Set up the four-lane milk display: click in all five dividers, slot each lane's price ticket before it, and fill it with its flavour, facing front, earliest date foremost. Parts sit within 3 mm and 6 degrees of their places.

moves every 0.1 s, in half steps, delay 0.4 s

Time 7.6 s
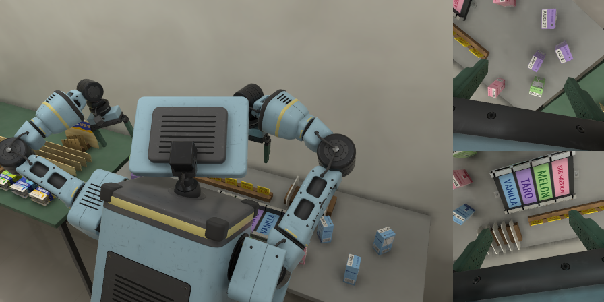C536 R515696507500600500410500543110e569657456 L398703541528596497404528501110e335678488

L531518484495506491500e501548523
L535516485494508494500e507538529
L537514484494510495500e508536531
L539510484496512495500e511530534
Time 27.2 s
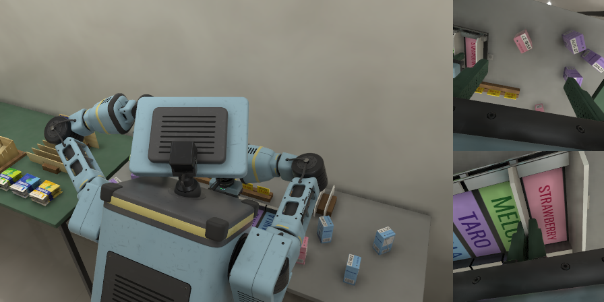C536 R495764516501600500409500542003e558690478 L434707516500600500410500543110e361676521

R500498500
R500496500
hold
hold
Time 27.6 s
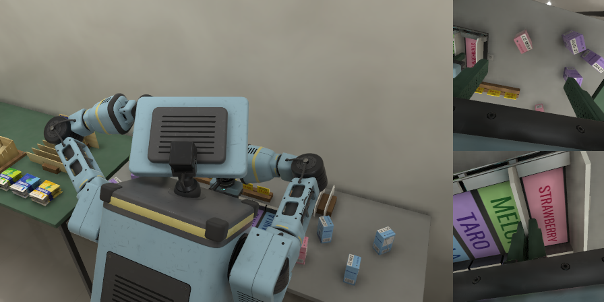C536 R495764516500600500409500542003e558690478 L434707516500600500410500543110e361676521

R500498500500500500517
R500496500
R499482498
R500466500
R502448499
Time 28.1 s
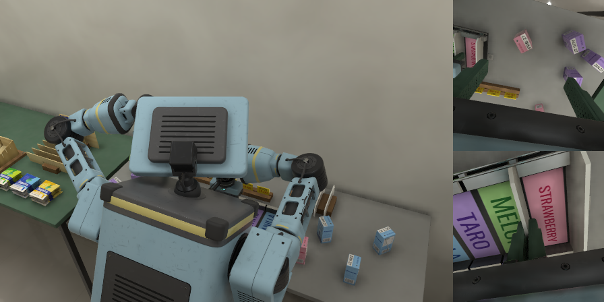C536 R495764516500600500409500542004e558690478 L434707516500600500410500543110e361676521

R510442499
R535456504
R563478507500500500512
R591488509e558490463
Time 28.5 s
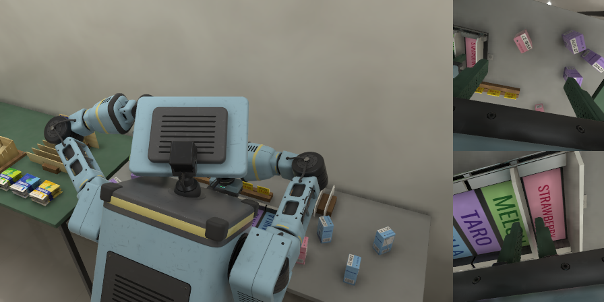C536 R495758516500600500409500542020e559687477 L434707516500600500410500543110e361676521

R610490509
R619490511
R621490512
R621490512
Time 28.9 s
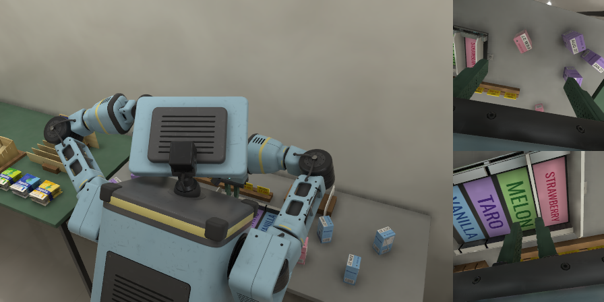C536 R504750516500600501409500542027e568683471 L434707516500600500410500543110e361676521

R619490511
R619490511e539500456
R617490511e532498461
R610490509499500498500
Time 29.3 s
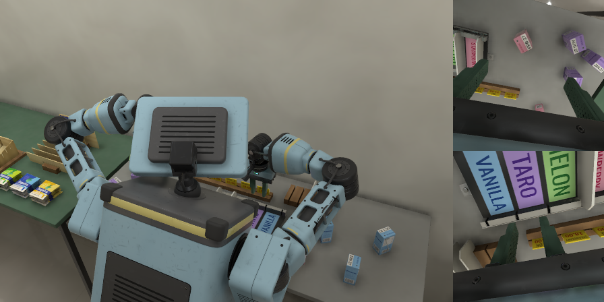C536 R527748518500600501409500542032e579684462 L434707516500600500410500543110e361676521

R599490509
R574492508
R545496505
R521498502
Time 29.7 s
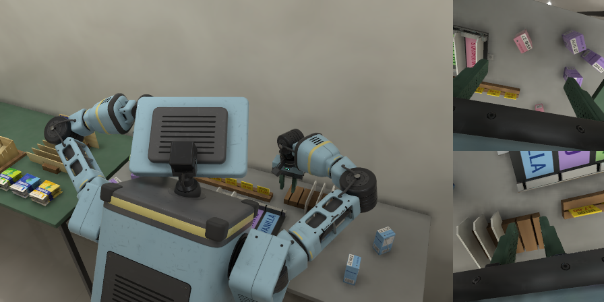C536 R557745520500600500409500542032e590685450 L434707516500600500410500543110e361676521

hold
hold
hold
hold
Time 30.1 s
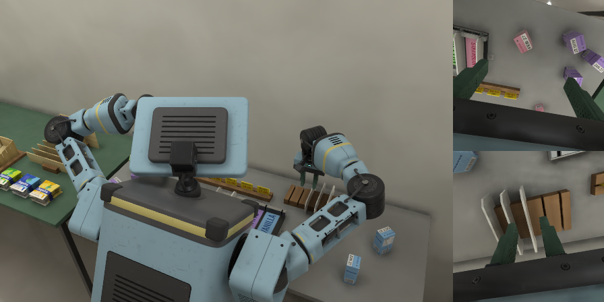C536 R571744521500600500409500542032e591686448 L434707516500600500410500543110e361676521

R504516513
R510532526500500500494
R515552533
R515562533500500500489
R509564520
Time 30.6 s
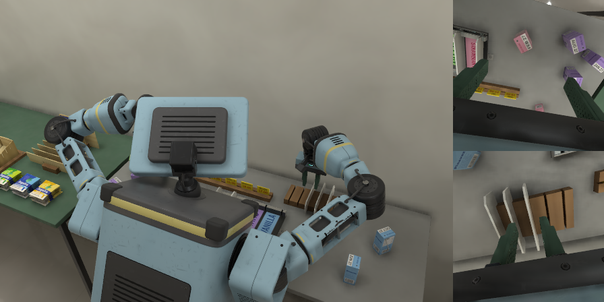C536 R571744521501600500409501542032e591686448 L434707516500600500410500543110e361676521

R502556506e496518508
R500544500e500514500
R500530500
R500516500
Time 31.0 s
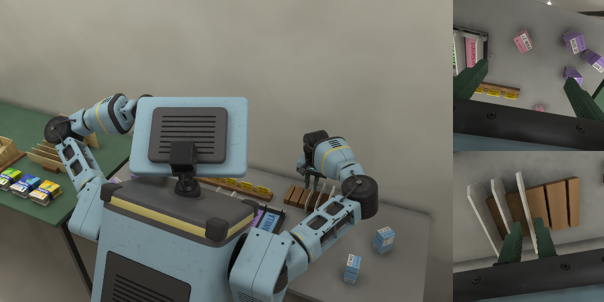C536 R574756528501600500409501542016e588694454 L434707516500600500410500543110e361676521

R500504500
hold
R500500500500500500484
hold
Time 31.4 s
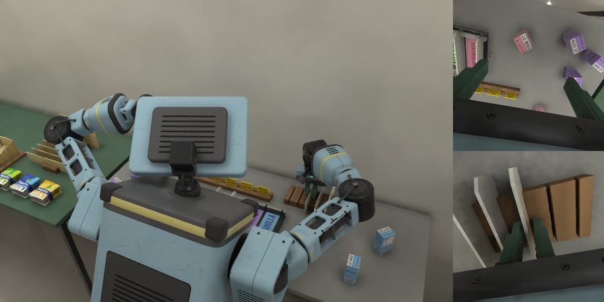C536 R574765528501600500409501542016e588696455 L434707516500600500410500543110e361676521

R500500500
hold
hold
hold
